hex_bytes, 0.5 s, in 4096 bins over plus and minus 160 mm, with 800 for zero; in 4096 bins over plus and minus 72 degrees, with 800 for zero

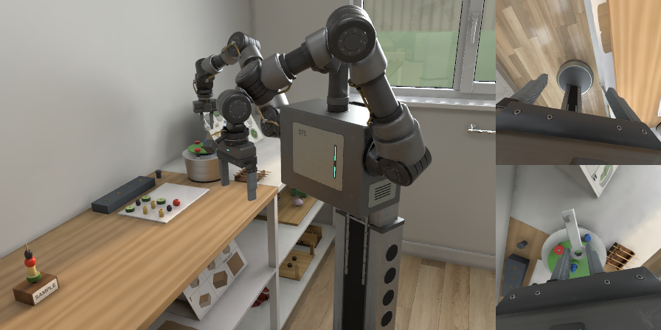R -206 535 1982, 0 100 0, 96 0 27, 28. L -43 443 1044, 0 100 0, -57 0 82, 110. Base. Camera 743, -1 34 94, 100 4 0

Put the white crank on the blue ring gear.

6A8773821800802982FEA8008008008008008000008018007FF
